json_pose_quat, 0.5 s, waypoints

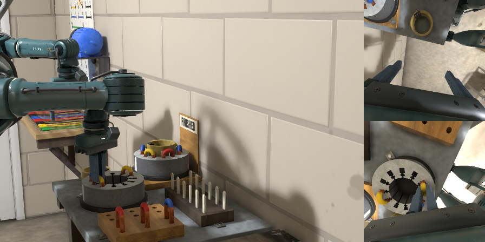R 340 -69 937, 0 1 -100, -86 -51 0, 11. L 348 269 1047, 2 1 -100, -100 0 -2, 110. Base. Camera -1 -1438 1367, 39 90 -20, 92 -40 -2
{"right": {"position": [0.340, -0.069, 0.937], "rotation": [0.002, -0.868, 0.497, 0.003], "gripper": 0.011}, "left": {"position": [0.348, 0.269, 1.047], "rotation": [0.009, -0.707, 0.707, -0.003], "gripper": 0.110}, "base": [0.000, 0.000, 0.000]}

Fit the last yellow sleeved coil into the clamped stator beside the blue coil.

{"right": {"position": [0.339, -0.069, 0.934], "rotation": [0.003, -0.866, 0.499, 0.000], "gripper": 0.021}, "left": {"position": [0.349, 0.268, 1.046]}}
